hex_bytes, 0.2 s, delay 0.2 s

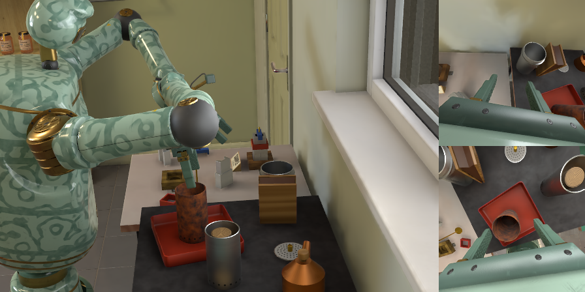R -99 695 1438, 16 99 -1, -6 0 -100, 89. L -22 699 1686, 69 71 -14, -20 0 -98, 61. Base. Camera 885, -2 40 92, 100 5 0

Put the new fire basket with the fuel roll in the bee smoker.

8F5A1C8467FB80F7FB30C80080080080080080071F800800800
